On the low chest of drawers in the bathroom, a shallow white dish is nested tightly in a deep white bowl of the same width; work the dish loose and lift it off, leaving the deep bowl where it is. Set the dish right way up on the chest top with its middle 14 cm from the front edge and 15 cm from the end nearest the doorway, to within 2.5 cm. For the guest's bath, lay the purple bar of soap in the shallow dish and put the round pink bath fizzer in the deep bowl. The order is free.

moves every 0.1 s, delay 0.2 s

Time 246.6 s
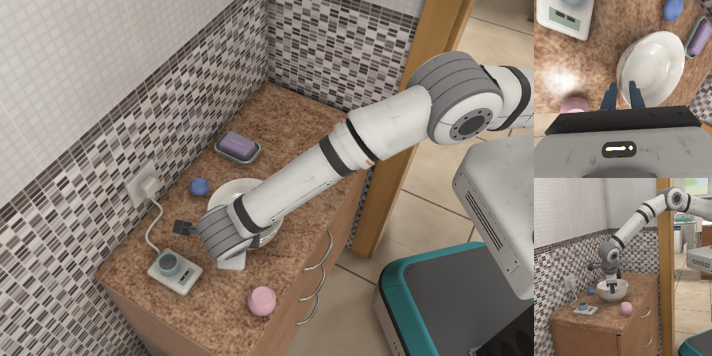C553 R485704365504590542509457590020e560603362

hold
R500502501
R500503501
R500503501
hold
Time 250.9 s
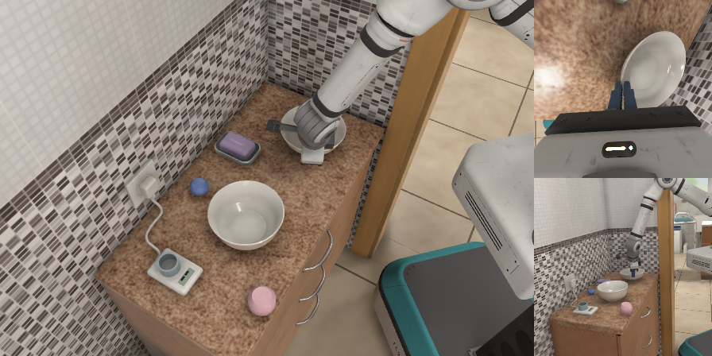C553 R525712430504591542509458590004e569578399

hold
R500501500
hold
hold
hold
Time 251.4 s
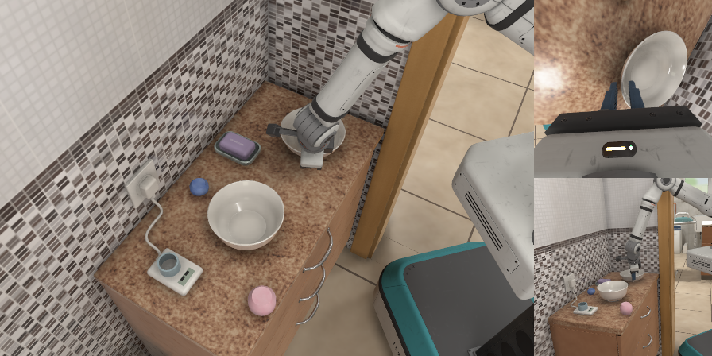C553 R525714430504591542509458590020e568579400

hold
R500493497
R498486494500500500540
R491479494498502501540
R481478497495505502540
R468486505491509503540
R458496513489512503540
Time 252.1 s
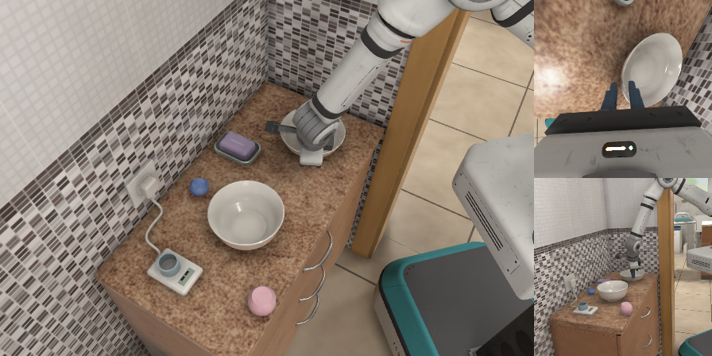C553 R524709428504591541510459591020e570576398

R453501516487514504534
R453501516487514504500
R453500517487513505500
R452501517487513505500
R455505516488513504500
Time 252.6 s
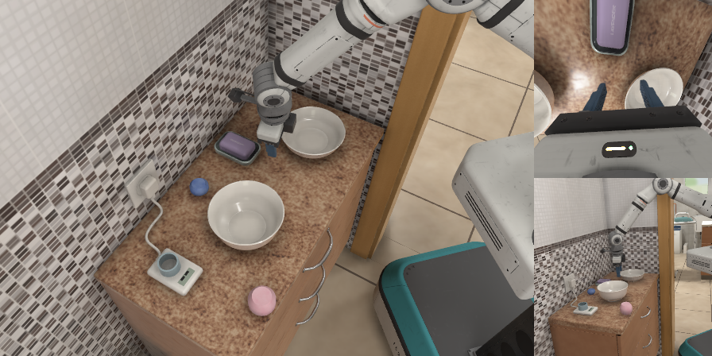C553 R502705434505598521532479592065e566585407

R461509513490511504500
R475514508494507503500
R489515504497503502500
R497510501
hold
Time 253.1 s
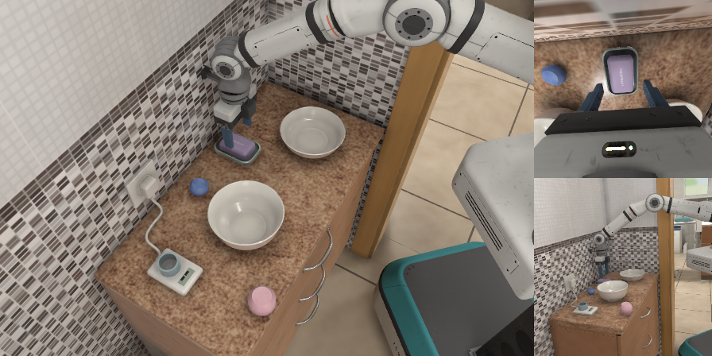C553 R481709441501600501551499586072e560606417

hold
hold
R500504500
R500509500
R499512500
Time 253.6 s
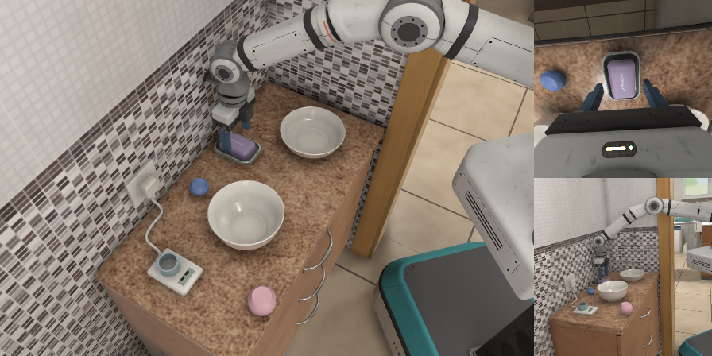C553 R480712442499600500552500585072e559609418

R499512501
R500510500
R500508500
R500504500
hold
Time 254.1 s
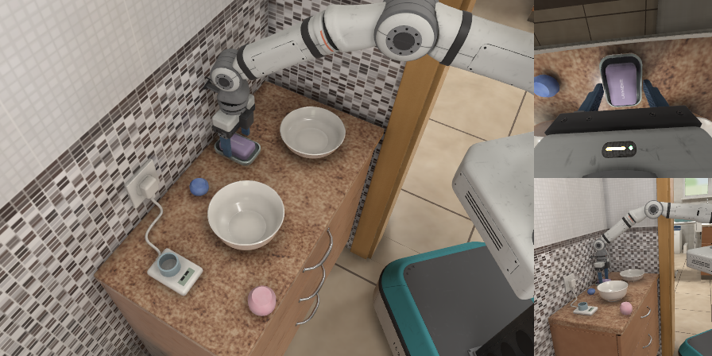C553 R480718442500600500552500585072e558613418

hold
R500500500500500500473
hold
hold
hold
hold
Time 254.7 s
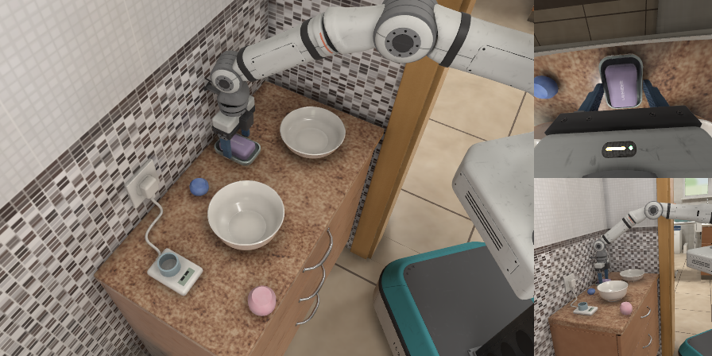C553 R480718442500600500552500586068e558614418

hold
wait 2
R500498500500500500493
R500492500500500500504
R500484500
R500474500
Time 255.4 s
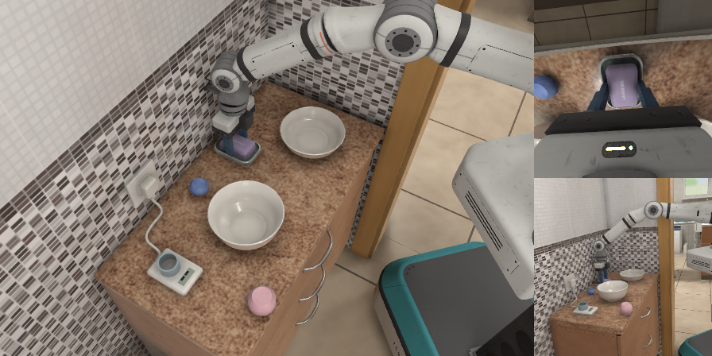C553 R480718442500600500552500586052e558614418

R500467500
R500470500
R501479499
R500490500
hold
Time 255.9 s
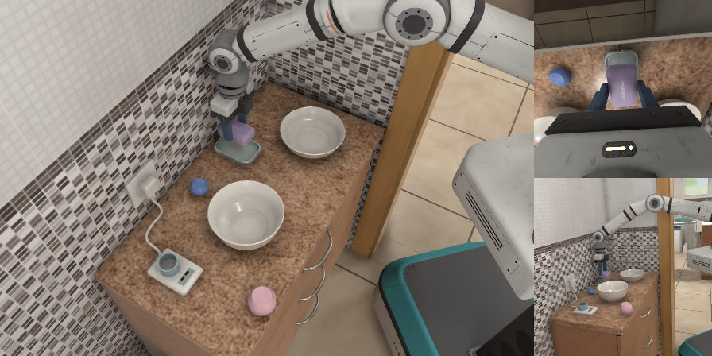C553 R480705442499600500552500586052e560605417

R500499500
hold
hold
hold
R507500501
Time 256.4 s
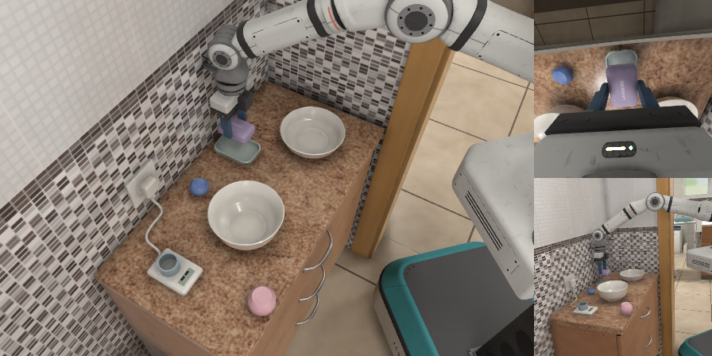C553 R480703442500600500552500586052e561604417

R516499502
R529499505
R540498506
R549498507
R552498507
R553499508
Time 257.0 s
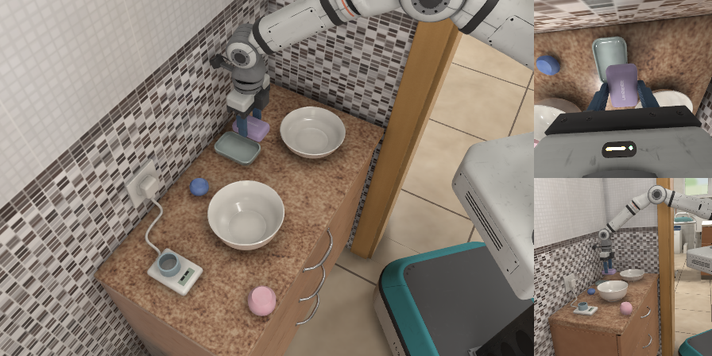C553 R491703444499600500552500586052e565592419

R553500508
R550503508
R543508506
R528519504
R514528502
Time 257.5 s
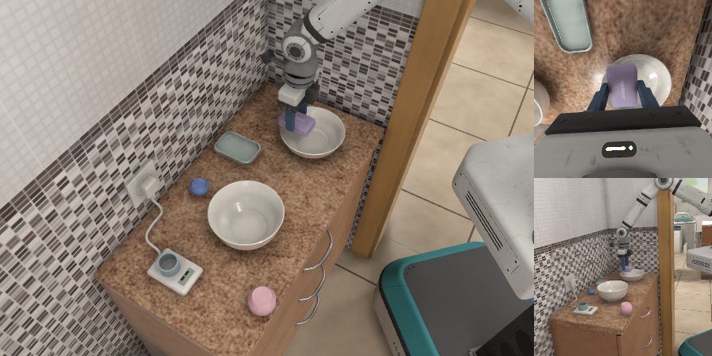C553 R519703448499600500552500586052e577575422

R505527501
R501520500
R500513500
R499510500500500500512
R500505500
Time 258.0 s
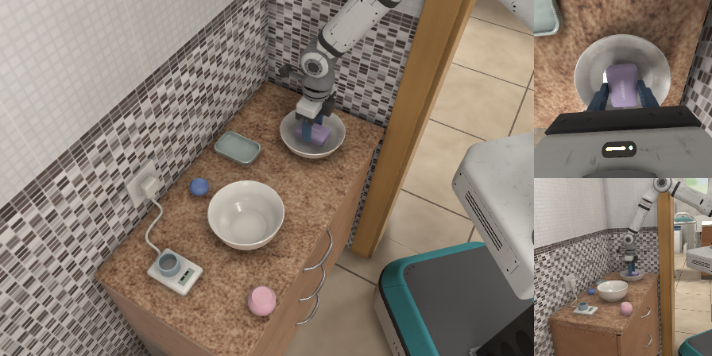C553 R528715449500600500552500585052e576580426

hold
hold
R500500500
hold
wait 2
R500493500
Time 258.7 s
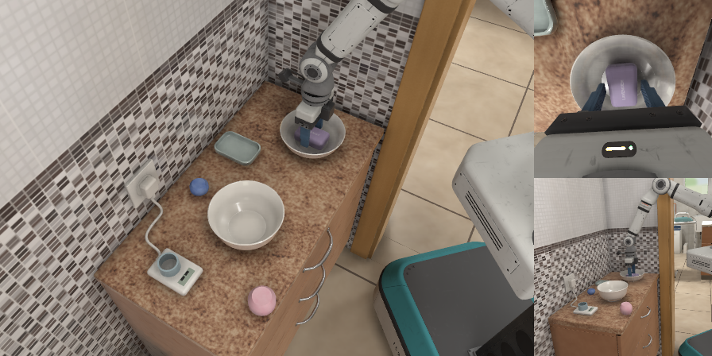C553 R527718449500600500552500585064e575582426

R500483499
R500469498
R499461494500500500510
R494463480
R490472464
R487485453
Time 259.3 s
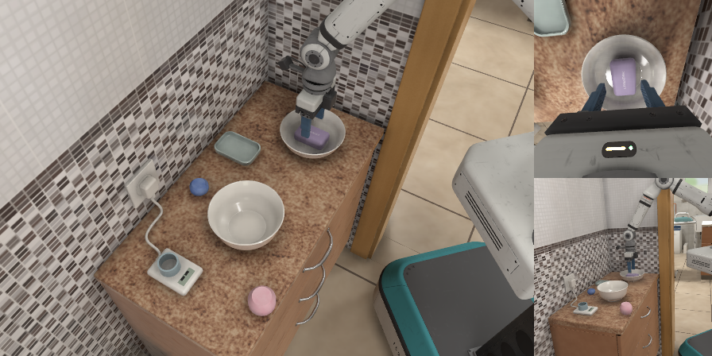C553 R527706448499600500552500585064e579574423

R486496449
R485501448
R485501448
R485501447
R485501447
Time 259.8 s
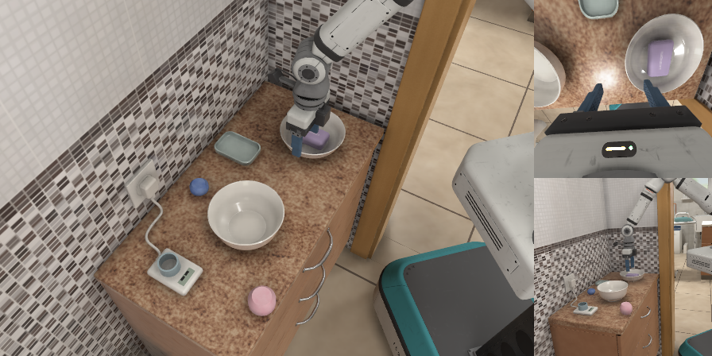C553 R520699424500600500552500585074e578568408

R485501448
R485501448
R485502447
R485501447500500500500
R485501448
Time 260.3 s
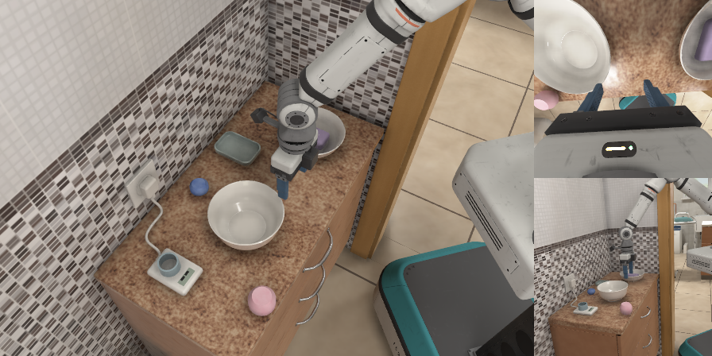C553 R512699395500600500552500585074e573570392

R485501448
R485501448
R486501448
R485501448
R485503449
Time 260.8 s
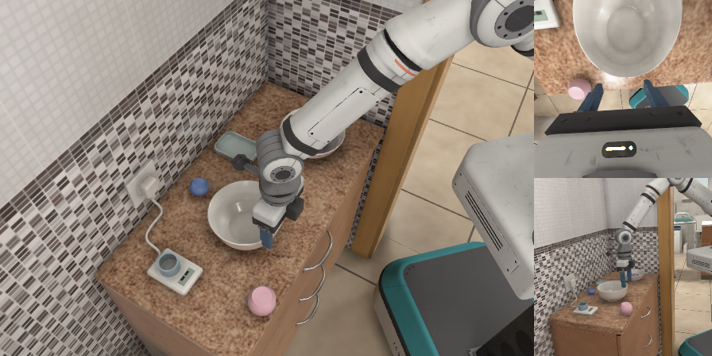C553 R504700367500600501552499585074e570576377

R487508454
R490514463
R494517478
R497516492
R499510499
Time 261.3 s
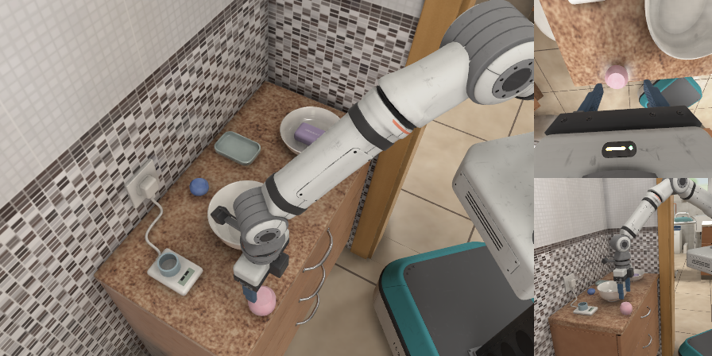C553 R496704342500600500552499585074e566587363

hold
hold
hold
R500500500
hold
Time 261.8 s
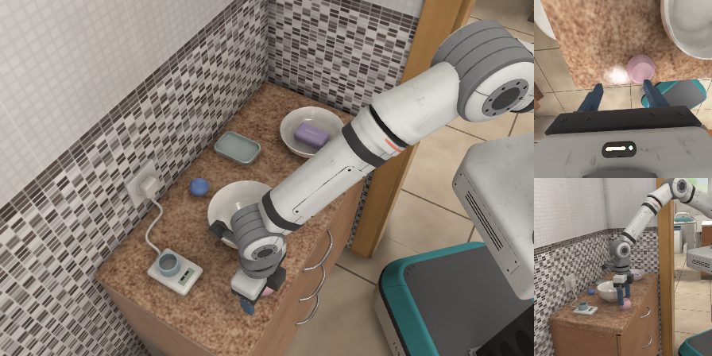C553 R496708340500600500552500585074e565591361

R500499503500501500500
R501499508500504500500
R502497516500508500500
R502496522500511500500
R502496526500512500500
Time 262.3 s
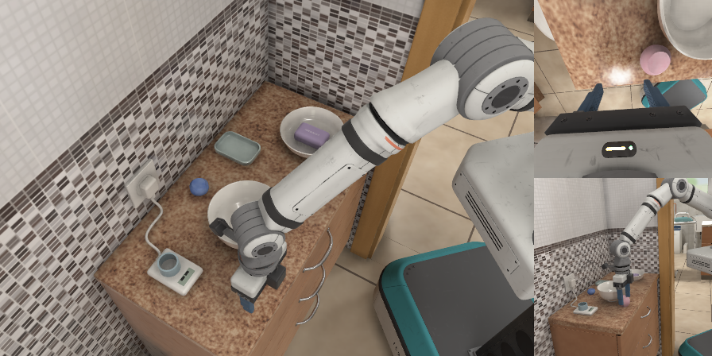C553 R496708341500600500554500584074e565590362

R502498526500513500500
R502502520500510500500
R501504512500506500500
R501504506
hold
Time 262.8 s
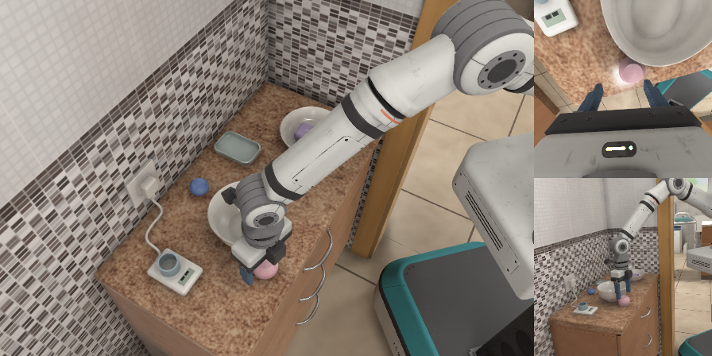C553 R497707353500600500570500571074e565587369

hold
hold
R500501505
R500504510
R501513511
R501520508
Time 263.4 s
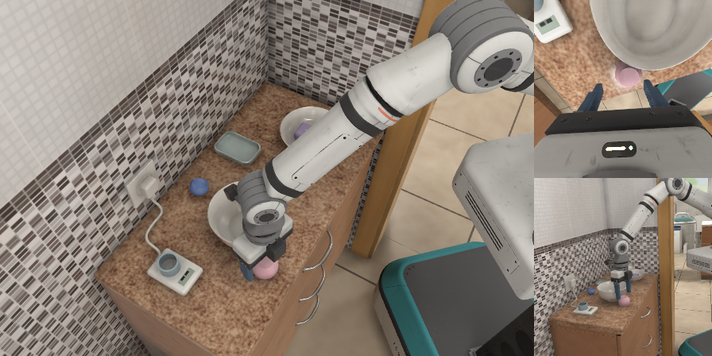C553 R497708355500600500572500570074e565587370

R501522505
R500518502
R500514500
R500510500
R500505500
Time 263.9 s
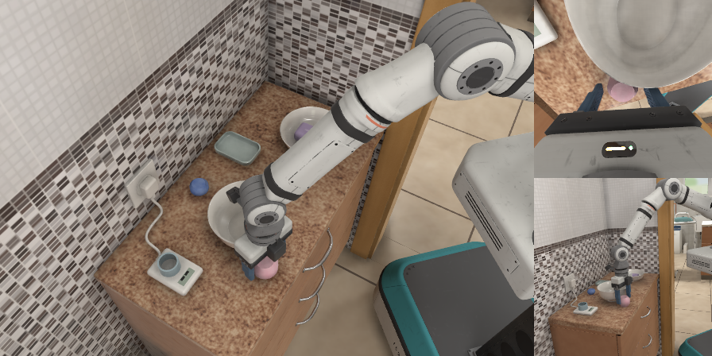C553 R497717359500600500572500570074e562592372

hold
hold
R500500500500500500475
hold
hold
hold
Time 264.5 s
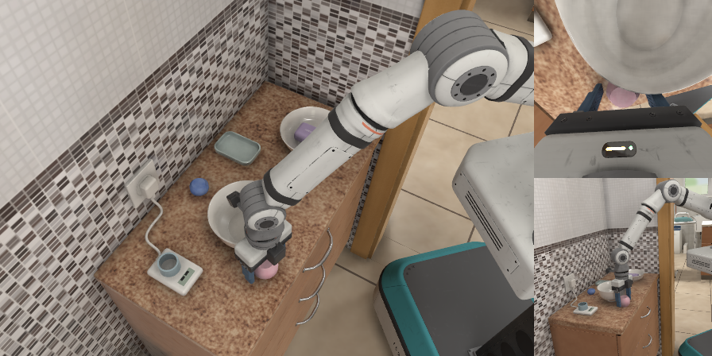C553 R497720359500600500572500570073e561594371

hold
hold
R500497500
R500491500
R500481500
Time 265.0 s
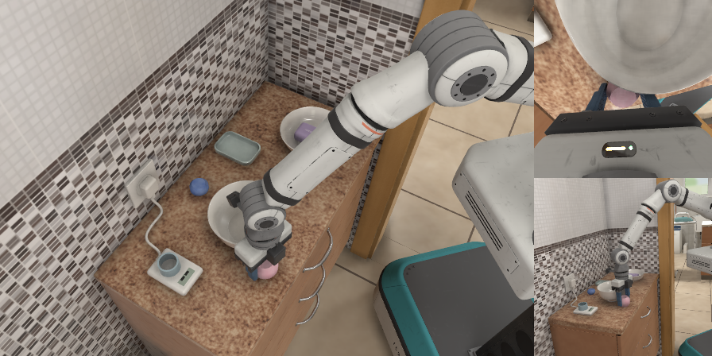C553 R497720359500600500572500570055e561594371

R501470500
R500462500
R500461500
R500467500
R500477500
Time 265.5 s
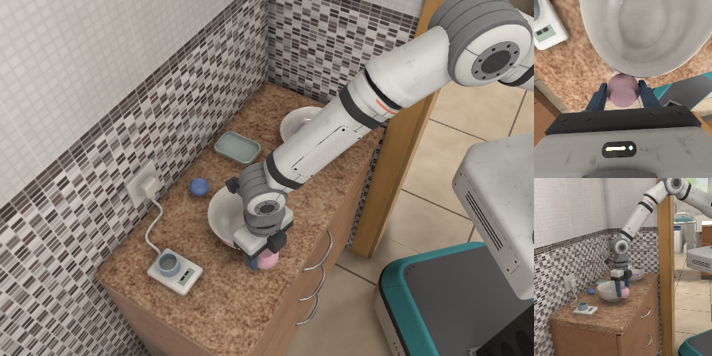C553 R497706359500600500572500570055e565586372

R500487500
R500494500
hold
hold
R498500507
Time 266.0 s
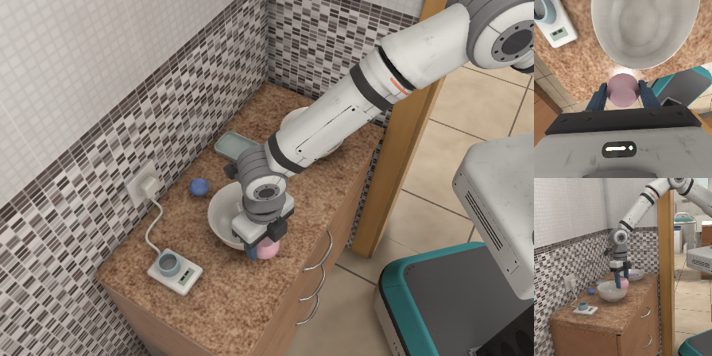C553 R497698359500600500572500570055e568580373

R494499515
R489499526
R486499536
R484501543
R483505543
R486516533
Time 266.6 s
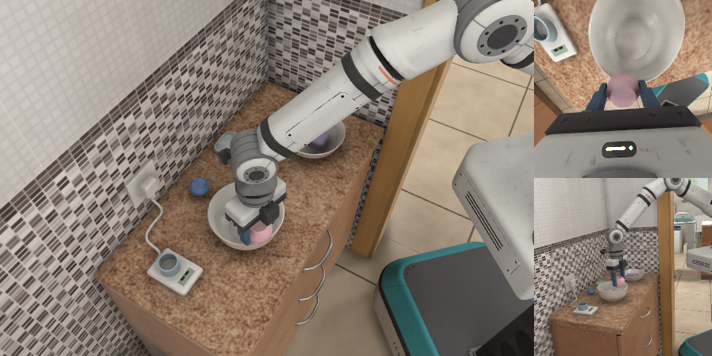C553 R493698370500600500572500570055e566581379

R491526521
R496532509
R499533503
R500527500
R500519500
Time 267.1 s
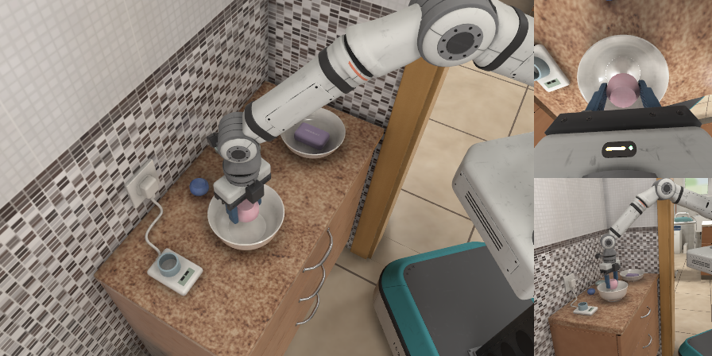C553 R487708385500600500572500570055e561591387

R501513499
R501510499500500500513
R500505500
hold
R500500500
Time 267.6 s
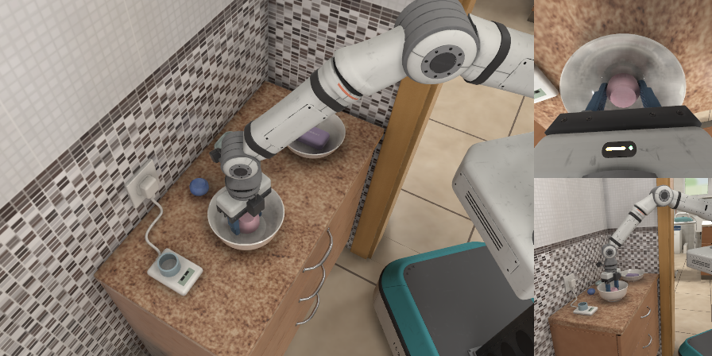C553 R487718385500600500572500570055e558598386

hold
hold
hold
R500493500
R500484500
R500471500
